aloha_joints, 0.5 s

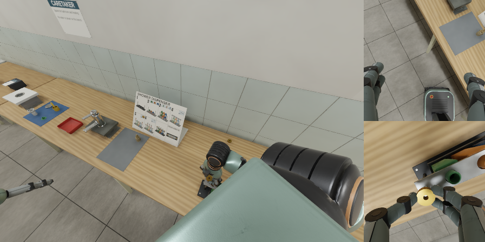R joints -34 32 136 26 -97 -165, 243 -299 999, 0 0 -100, -99 -12 0, 20, tips 0 -18 145, 12 19 146, -12 18 146. L joints 17 29 126 34 -112 110, 501 301 1206, 42 -6 -91, -2 -100 5, 126, tips 0 75 145, 12 -74 147, -12 -74 147. Torso joints 916. Base. Head -35 47. Camera 118 -47 1677, 55 -39 -73, -58 -82 0
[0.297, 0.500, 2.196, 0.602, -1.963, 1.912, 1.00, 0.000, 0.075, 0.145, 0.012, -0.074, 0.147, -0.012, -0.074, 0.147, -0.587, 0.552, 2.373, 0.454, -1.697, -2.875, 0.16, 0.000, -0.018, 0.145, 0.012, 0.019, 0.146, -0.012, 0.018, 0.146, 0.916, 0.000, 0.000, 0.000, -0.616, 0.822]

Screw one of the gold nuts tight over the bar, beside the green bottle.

[0.297, 0.499, 2.197, 0.600, -1.965, 1.912, 1.00, 0.000, 0.075, 0.145, 0.012, -0.074, 0.147, -0.012, -0.074, 0.147, -0.574, 0.445, 2.335, 0.347, -1.717, -2.954, 0.04, 0.000, 0.002, 0.136, 0.012, 0.003, 0.140, -0.012, 0.003, 0.140, 0.916, 0.000, 0.000, 0.000, -0.616, 0.822]
